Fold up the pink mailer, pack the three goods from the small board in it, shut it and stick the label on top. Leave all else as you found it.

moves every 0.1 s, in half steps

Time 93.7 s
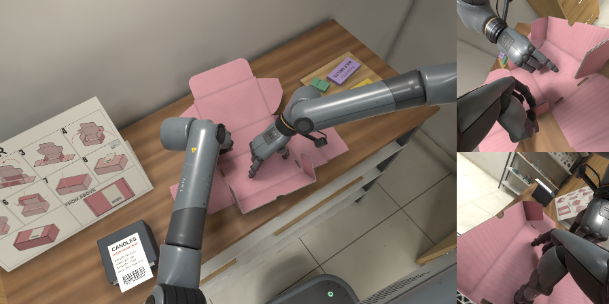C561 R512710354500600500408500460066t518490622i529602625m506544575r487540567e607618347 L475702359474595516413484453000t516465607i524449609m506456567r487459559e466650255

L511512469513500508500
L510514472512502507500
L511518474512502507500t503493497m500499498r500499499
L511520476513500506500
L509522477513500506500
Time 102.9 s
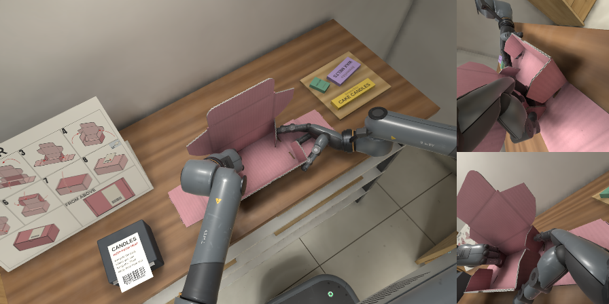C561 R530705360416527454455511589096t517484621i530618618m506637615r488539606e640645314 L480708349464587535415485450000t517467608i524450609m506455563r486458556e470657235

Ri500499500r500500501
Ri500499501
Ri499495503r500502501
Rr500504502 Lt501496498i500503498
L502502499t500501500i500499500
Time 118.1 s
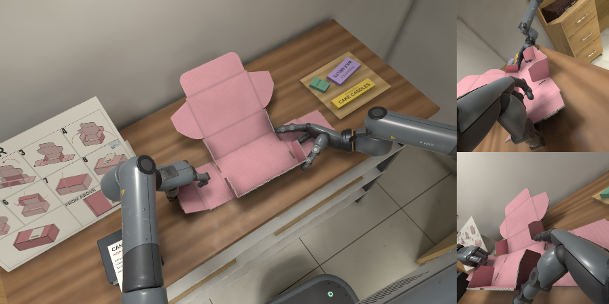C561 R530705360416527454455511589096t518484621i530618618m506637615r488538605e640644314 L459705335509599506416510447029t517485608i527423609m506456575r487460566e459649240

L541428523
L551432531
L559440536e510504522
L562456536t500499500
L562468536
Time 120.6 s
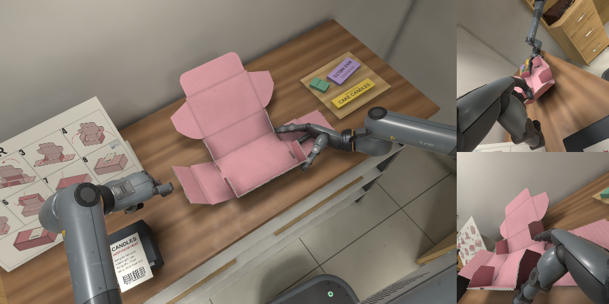C561 R530705360416528454455511589096t518484621i530618618m506637615r488538605e640645314 L440685321505597524416517448028t517484608i527423609m506456575r487460566e454646222

hold
hold
Rt499494497
Rt499488494r500502502
Rt499486492r500503503
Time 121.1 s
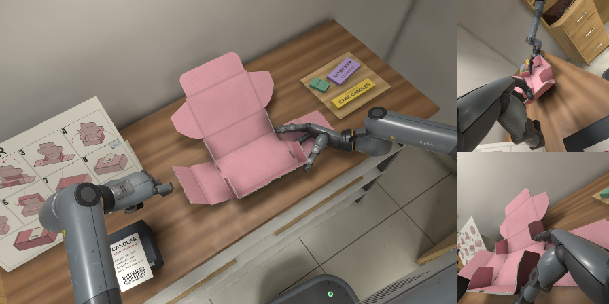C561 R530705360416527454455511589096t517475617i530618618m506637615r488538605e640645314 L440685321505597524416517448028t517484608i527423609m506456575r487460566e454646222

Rt500491495r500503504
Rt500497498r500504504
Rt501501501r500505504
L498502501
Rr500506503
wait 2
R500508496 L514498525496500505500t500498500i500501500
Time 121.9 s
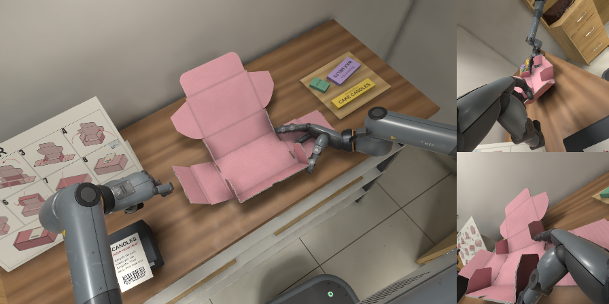C561 R530705360416527454455511589096t517471614i530618618m506637615r488539606e640644314 L440685321505597524416517448028t517484608i527423609m506456575r487460566e454646222

R498504497 L528492546494500509500t500495499i500504499m500500498r500500499
R498502497 L533488555495500510500t500498500i500502500m500501500r500500501
R503498501r500496498 L533488555495500510500t500495499i500505499m500501498r500500499
R519494507r500493495 L534486552495500510500t500501500i500499500m500500501r500500501
R534490516r501492494 L533486550494500509500i500499500
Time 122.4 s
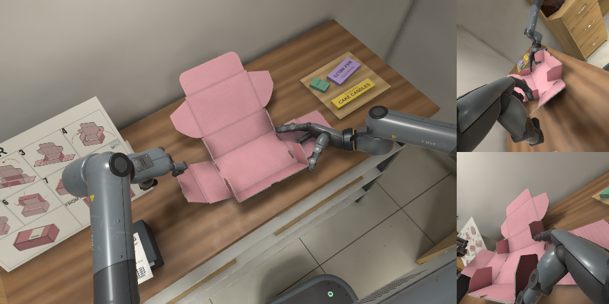C561 R531704361416527453455512588096t517471614i530618618m506637615r488538606e641644314 L448682335496598518415506447021t518480607i526427608m506457574r487460566e453645232

R545478526r500496496 L533486550494500509500e505498552
R551468531500498500500r500502501 L533488550495500510500
R544456531508492497500r500504503 L535492551495500510500
R531452525517484496500 L535496551495500510500
R514454517521478496500r500502502 L534504549496500512500
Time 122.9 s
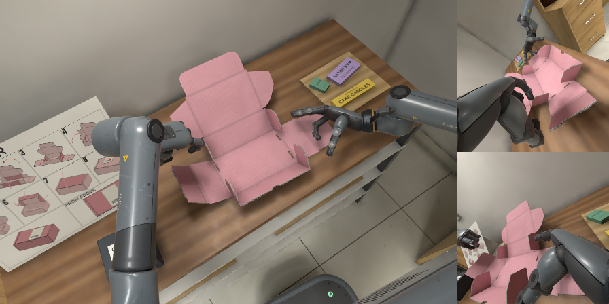C561 R543695368419531450450508586096t517471614i530618618m506637615r488538605e648637315 L457680349487598512415495448025t517482607i527425609m506456575r487460567e454643247

R501462509522476493500 L538510547498502511500
R497466507523476492500 L538516547498502508500
R494468506524476494500 L537520545498500508500
R494466506524474494500 L538522544499500510500
R496470505522476493500 L536520541499502510500
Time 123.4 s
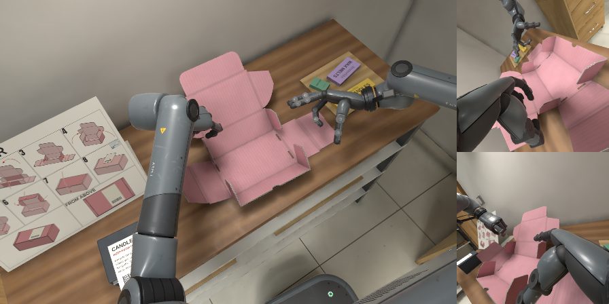C561 R543685370434548442431493572096t517471614i530618618m506637615r488539606e647631322 L467684362477597509415485449025t517482607i527425609m506456575r487460567e459642260

R497482502512486497500 L521510525
R497494499504496500500 L507502507501500502500
R501498497
hold
hold
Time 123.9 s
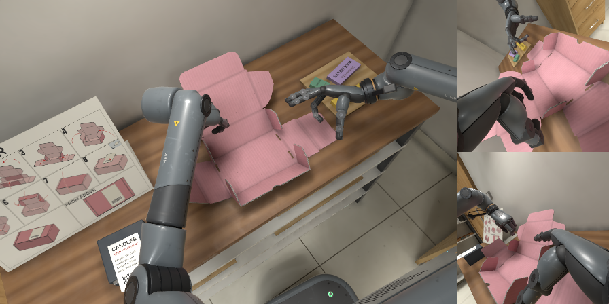C561 R542683370439553441427490567096t517471614i530618618m506637615r488539606e647629323 L469685365475596509415483449025t517482607i527425609m506456575r487460567e461642263

hold
L499500498
R499500498 L501500497
hold
hold
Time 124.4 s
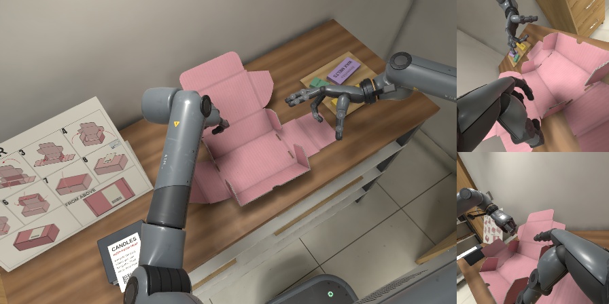C561 R542683370439552441427490567096t517471614i530618618m506637615r488539606e647629323 L469685365475596509415483449025t517482607i527425609m506456575r487460567e461642263

hold
Rt500516508i499488506m500474510r500496487
Rm500427499r499501462
Rm500413463r499501466
Rm500440450
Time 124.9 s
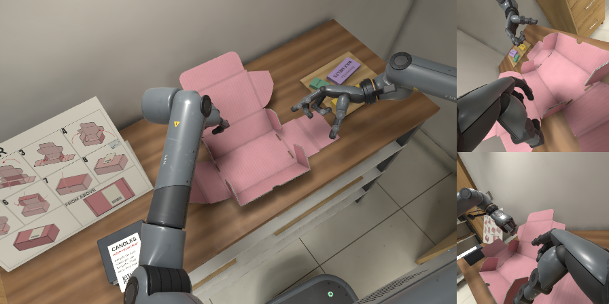C561 R542683370439552441427490567075t517486622i529604624m506552599r487538570e647629323 L469685365475596509415483449025t517482607i527425609m506456575r487460567e461642263

hold
Rr500502497
hold
hold
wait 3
R490500495511490498500
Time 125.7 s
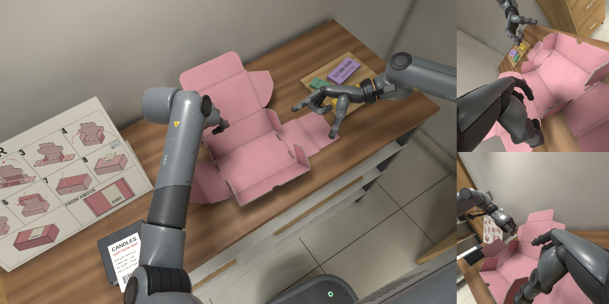C561 R542683370439552441427490567070t518487622i529604624m506544575r487540566e647629323 L469685365475596509415483449025t517482607i527425609m506456575r487460567e461642263

R478500493521478496500
R481498496517482496500
R492498498
R499498498502500499500
R502500499
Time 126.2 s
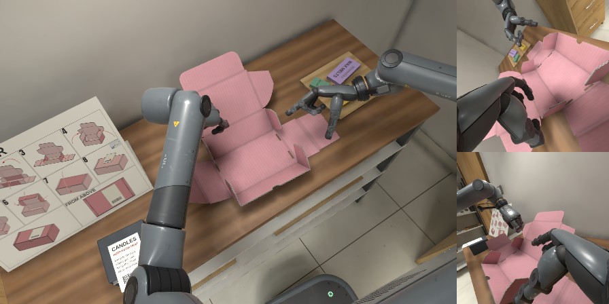C561 R539683369446560441420485558070t518487622i529604624m506544575r487540566e644629326 L469686365475596509415483449025t517482607i527425609m506456575r487460567e461642263

hold
hold
R497500499502498499500
R488500496511490498500
R478498493518482495500
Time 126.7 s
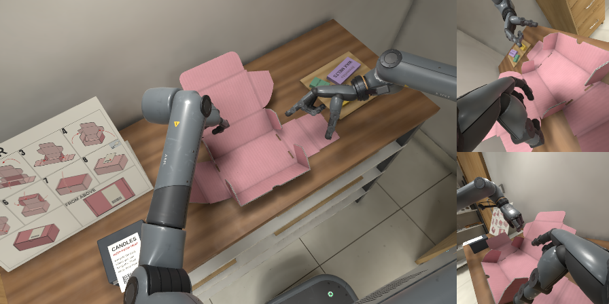C561 R538684369449563441418484555070t518487622i529604624m506544575r487540566e643629326 L469685365475596509415483449025t517482607i527425609m506456575r487460567e461642263

R475498490523478495500
R475498490524476494500
R475500490524474494500
R475500490524474494500
R475500490524476494500
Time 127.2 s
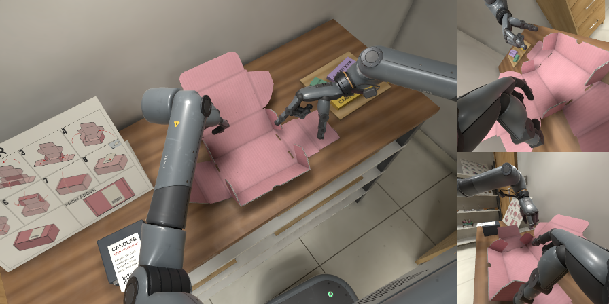C561 R532684366465578447407479530070t518487622i529604624m506544575r487540566e637629332 L469685365475596509415483449025t517482607i527425609m506456575r487460567e461642263

R472498490524476494500
R474500489526476495500
R475500490526476495500
R474500489524476494500
R474498489526476493500
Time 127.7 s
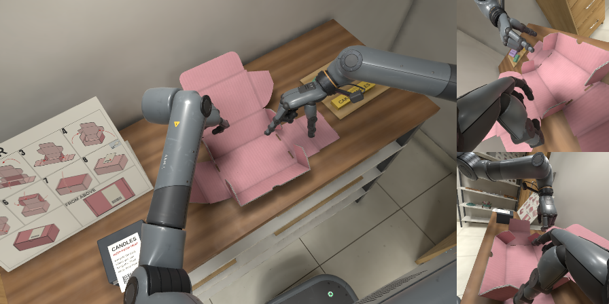C561 R525685364480590461402480502070t518487622i529604624m506544575r487540566e630628336 L469685365475596509415483449025t517482607i527425609m506456575r487460567e461642263

R475500487526476493500
R475502487524474494500e476486518
R474502489526474495500
R474502489526476495500
R472504487526476493500
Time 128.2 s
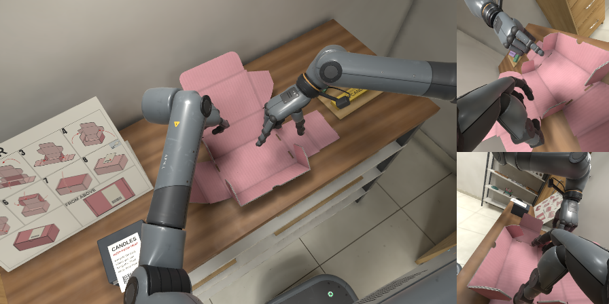C561 R519686361493598481404488475070t518487622i529604624m506544575r487540566e623625340 L469686365475596509415483449025t517482607i527425609m506456575r487460567e461642263

R471508488526476493500
R466524488523478492500
R459540488521482491500
R462556493513490491500
R472570497506496494500
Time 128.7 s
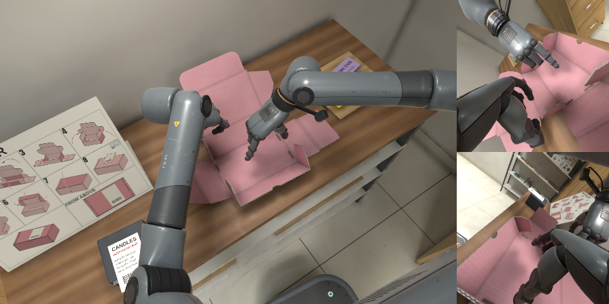C561 R510695359502600500410502456070t517487622i529604624m506544575r487540566e610627342 L469685365475596509415483449025t517482607i527425609m506456575r487460567e461642263

R487574499503500498500
R497570499
R502552499
R502532499
R500524500500500500500
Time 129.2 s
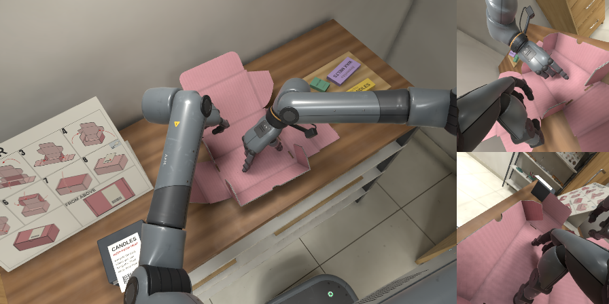C561 R508710359503600501410503456071t517487622i529604624m506544575r487540566e604633339 L469685365475596509415483449025t517482607i527425609m506456575r487460567e461642263

R502522499
R502522499
hold
Rt499500500
hold
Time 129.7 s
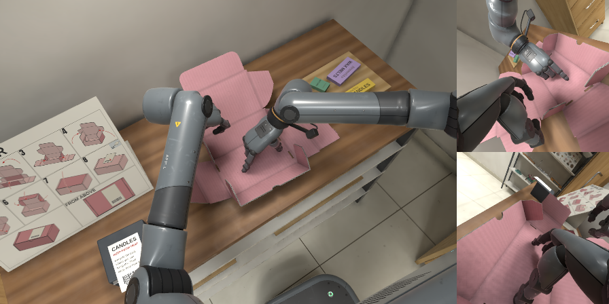C561 R508711359500600500410500456071t517487622i529605624m506544575r487540566e604633338 L470685364475596509415483449025t517482607i527425609m506456575r487460567e461642263

hold
R501520497 L497518502t500499500i500501500
R502520499 L500536504500502500500t500495500i500505500
L502542506
Rt499501500 L500540504i500505500
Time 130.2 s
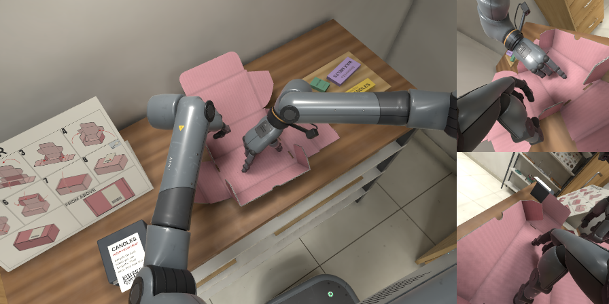C561 R508711359500600500410500456071t517487622i529605624m506544575r487540566e604633338 L470692365475596510415483450018t518478607i526430609m506456575r487460567e462643263

Ri500502499 L498540504500502500500t500498500i500505500
L499536503i500505500
L499532503t500498500i500505500
L497530502t500497500i500504500
Rt499502500 L497526502t500496500i500504500
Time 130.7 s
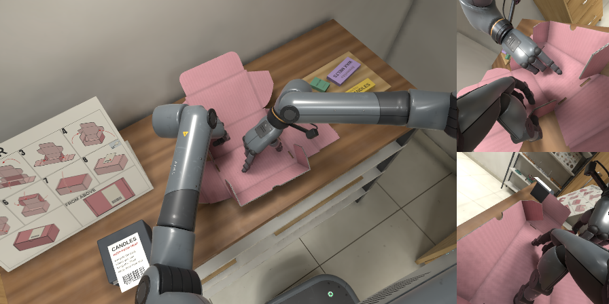C561 R508711359500600500410500456071t517487621i529604624m506544575r487540566e604633338 L471701365475596510415483451011t518474607i525437609m506456575r487460567e464644263

L497524502t500496500i500504500
Lt500496500i500504500
Rt500502501i500503499 L498506504i500505500
Rt500503501 Lt500497500i500505500
Rt501505501 Lt500497500i500505500
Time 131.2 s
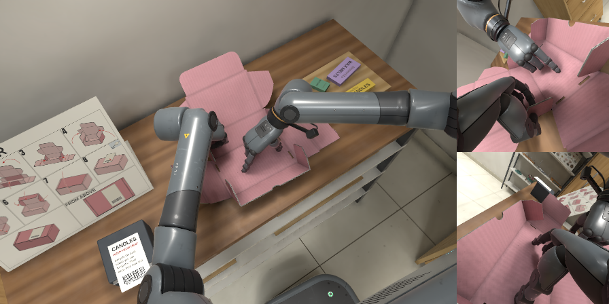C561 R508711359500600500410500456070t516489622i529606623m506544575r487540566e604633338 L471703365475596510415483451003t518469608i525444609m506456575r487460567e465645264

Lt500496500i500505500
L498502501t500496500i500505500
L500502496503500501500t500496500
Rt501503501 L502504489507500503500t500499500
Ri500499500 L505504482509500503500t500498498i500502498m500500499r500500499
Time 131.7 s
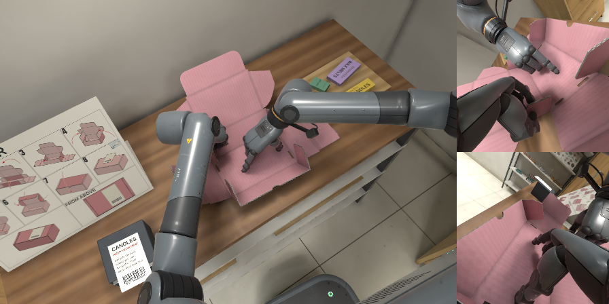C561 R508711359501600501410501456070t517490622i529607623m506544575r487540566e604633338 L472703363473595513415483450000t517466608i524449609m506456575r487460567e465646261

L509506477512500507500t501495497i500504497m500500497r500500497
L511508476514500507500t501492496i499506495
Ri500498501 L511510476514500507500t501493497m500500497r500500497
Ri499496502 L511512476513500506500t501492497i499507496m500500497r500500497
Ri500497501 L510514479513500506500m500500497r500500497
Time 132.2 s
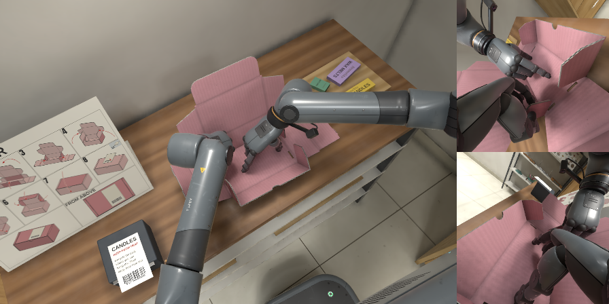C561 R508711359501600500410501456069t517489622i529606623m506544575r487540566e604633338 L475704357467591526416484448000t517466607i524449608m506455570r487459562e465651248

L509518480512500507500m500500497r500500497
Rt501504501 L508522483512500507500m500500497r500500497
L506522487508500505500
R502516499t501504501 L503522491m500500497r500499497
R502496499t501502500 L502520496
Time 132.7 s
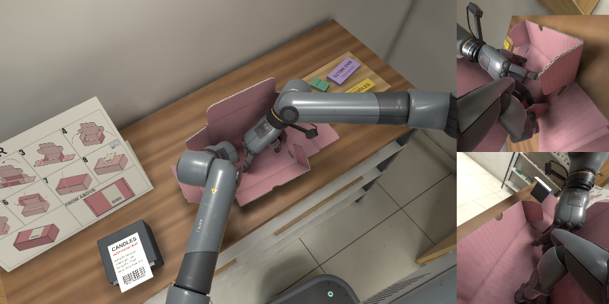C561 R508710359501600500410501456065t517492623i529603624m506544575r487540566e604633338 L477707353463587533417485447000t516466607i524450608m506454566r487459558e467655240

R503476501i500501500 L500518500
R501476502t500496500i500503499e509482511 Lt503491497m500500498r500499499
Rt499494500 L499516498
hold
hold
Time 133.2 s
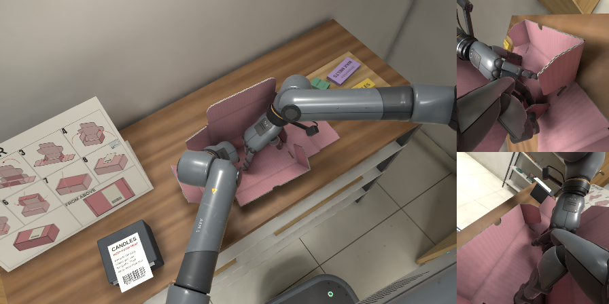C561 R508707359503600502410503456069t517488622i529603624m506544575r487540566e605631340 L477707354463587533417485447000t516467607i524451607m506454564r486458557e467655240

hold
Li500504498m500501499r500499500
hold
hold
L499514498500500500500
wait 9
Lt503490496i500503499
hold
hold
hold
L499512498
hold
hold
hold
Rt500502501i500503499m500497499r500498499
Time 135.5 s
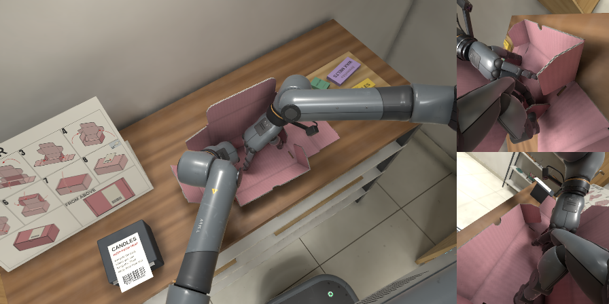C561 R508707359503600502410503456070t517488622i529604624m506544575r487540566e605631340 L477707354463587533417485447000t517467607i524451607m506454564r486457557e467655240

Rt499497499m500500502r500500503
Rt499495498m500501503
Rt499492497i500503499m500501503r500500503
Rm500501503r500501503
Ri500503499m500501503r500501503
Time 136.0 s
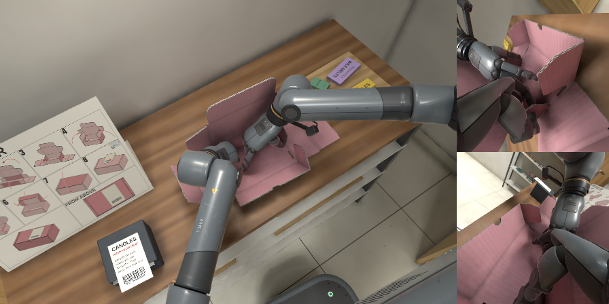C561 R508707359503600502410503456079t516480619i529608623m506544579r487540570e605631340 L477707354463587533417485447000t517467607i524451607m506454564r486457557e467655240

Ri500503499m500501503r500501503
Rm500501503r500500502
Ri500503499m500502503r500500502
Rm500502503r500499502
Ri500502499m500502503
Ri500502499m500502503r500499501
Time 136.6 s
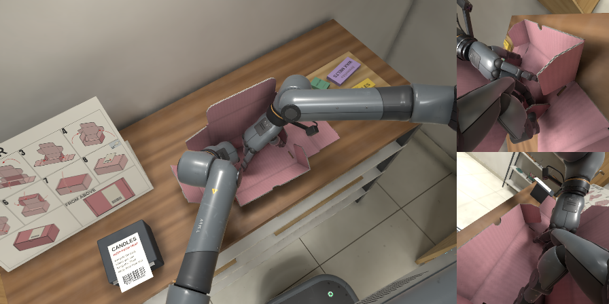C561 R508707359503600502410503456083t516479619i530612621m506546584r487540574e605631340 L477707354463587533417485447000t517467607i524451607m506454564r486457557e467655240

R500494500498502501500i501506497m500504507r500499503 Lt504487495i499504499
R506464498493508504500i501506497m500505507r500499503 Lt505481491i499509495m500502501r500501501
R512434497487516509500i501506497m500505507r500499503 Lt505479489i499512493m500501500r500501500
R518430498480522510500i501505497m500506507r500499503
R523442499479524511500i501505497m500506507r500499503 Lr500500499
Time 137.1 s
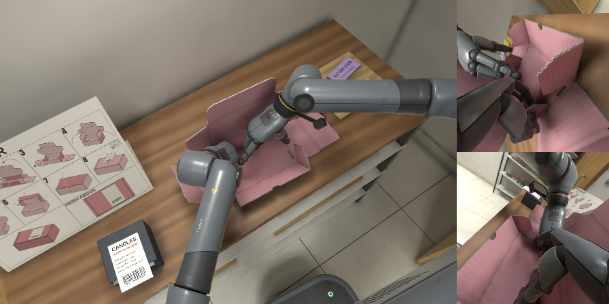C561 R511696357498600493406496466090t516479619i530618618m506553594r487538579e613629340 L477707354463587533417485447000t517467607i524451607m506454564r487458557e467655240

R523454502478526514500m500507506r500499503
R525466503478526514500i501505497m500507506r500499503
R529476505477526512500i501505497m500508506r500499503
R529480505475524514500i501505497m500508505r500499504
R528482506475524514500i501505497m500509505r500499504
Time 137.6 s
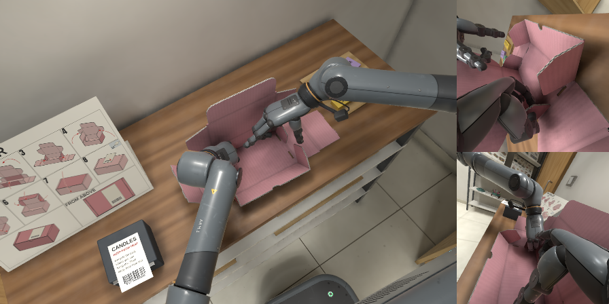C561 R517686357482595475403479492096t516479619i531626613m506565605r488537584e628629336 L477707354464587533417486447000t517467607i524451607m506454564r486458556e467655239

R528484506477526512500i501505496m500509505r500500504e544498479
R529488505480526513500i501505496m500509504r500500504e545496478 L499516498
R528492503480524513500m500510504r500500504
R528496503477524512500i501505496m500510503r500500504 L499518498
R527498504477526512500i501504496m500511503r500500504 L499520498
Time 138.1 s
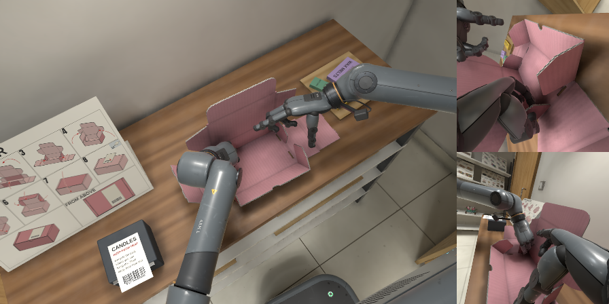C561 R525682358463585463407469521096t516479619i532632608m506580612r488536591e640629330 L477707354463587534417486447000t517467607i524451607m506454564r486458556e467655239

R525502503478524514500i501504496m500511502r500500504 L499522498
R527506501478524514500i501504496m500511501r500500504 L499524498
R525510503477526512500m500511501r500500504 Lt504480491i499513491
R525512503477526512500i500504496m500511500r500500504
R524514501477524512500m500509500r500501504
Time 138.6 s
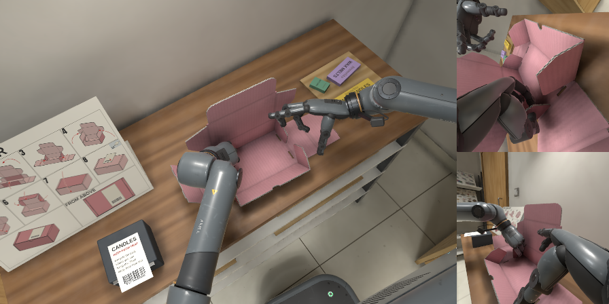C561 R532682357443571458420466550096t516479619i532636605m506598614r488537598e648632320 L477708354463587534417486446000t516467607i524452607m506454564r486458556e467655240

R522514500478524514500m500507501r500501504
R523516499478526514500m500505501r500501504
R524518501477526512500m500504501r500501504
R522518500479524511500m500504501r500501504
R521520499480524513500r500501503
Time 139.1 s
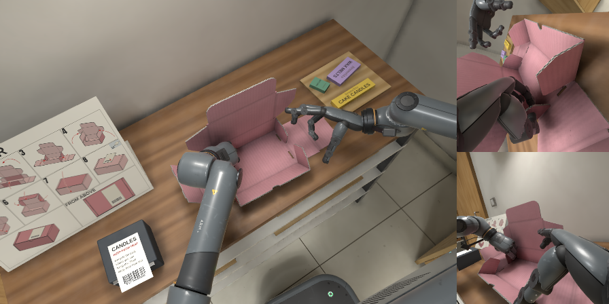C561 R538686357426554461439470574096t516479619i532636604m506607615r488538604e653637307 L477708354463587534417486446000t516467607i524452607m506454563r486458556e467655240

R518524498478524514500m500503501
R515530497477524512500m500503501
R502540496479524511500m500503501e488530460
R487552494480522510500m500503501e473540462
R476558492485518510500m500504501e462546463
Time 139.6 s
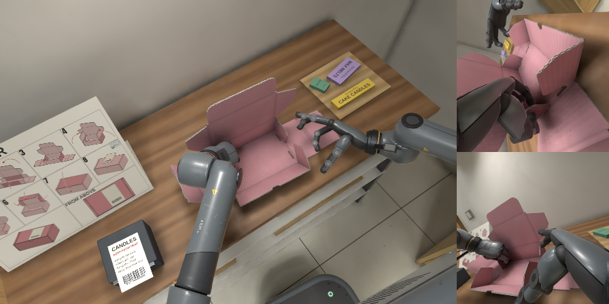C561 R539694356412538470461480590096t516479619i533636604m506612617r488539606e651646295 L477708354463587534417486446000t516467607i524452607m506454563r486458556e467655240

R472558494487516509500m500504501e455542467
R474538512489510505500m500504501e461528492
R475518528489504502500m500504500e473514517
R478506536491502501500m500504500e480504532
R481502536494500502500m500504500e482500535
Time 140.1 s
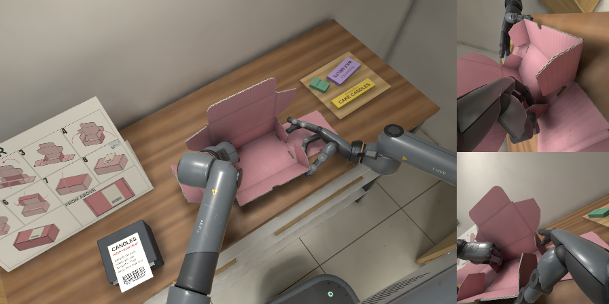C561 R533702359408530474469489594096t516479618i533637604m506619618r488539606e641653294 L477708354463587534417486446000t516467607i524452607m506454564r486458556e467655240

R482500535494498502500m500504500
R483500533493498500500m500504500
R482498531493496500500t500504502m500504500
R482498528493496500500t501506503i500501499m500504499
R489500519t501508503m500504499
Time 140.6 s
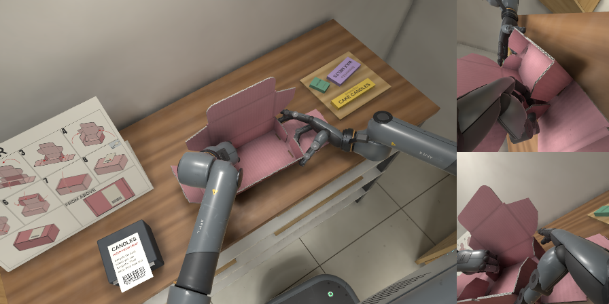C561 R529701367409527469466494594096t516477618i533637604m506625618r488539606e637652304 L477708354463587534417486446000t516467607i524452607m506454564r486458556e467655240

R494502509t501509503m500504499
Rt501511504m500504499
Rm500504499
Rm500504499
Rm500503499
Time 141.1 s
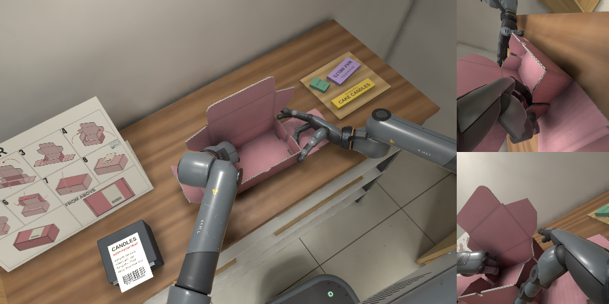C561 R529701367409527468466495594096t517482619i533637604m506632616r488539606e636652304 L477708354463587534417486446000t516467607i524452607m506454564r486458556e467655240

Rm500503499
Rm500503499
R490502507500498500500m500503499
R483502514500496500500m500503499
R478504514494490499500m500503499
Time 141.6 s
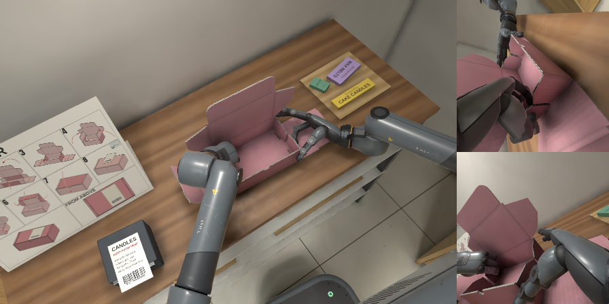C561 R527701368410527467464495593096t516483619i533637604m506637614r488539606e635652306 L477708354463587534417486446000t516467607i524452607m506454564r486458556e467655240

R477508508488480496500
R476512504486476493500
R478514500485478491500
R482514498487484492500
R486514497491494494500r500501500
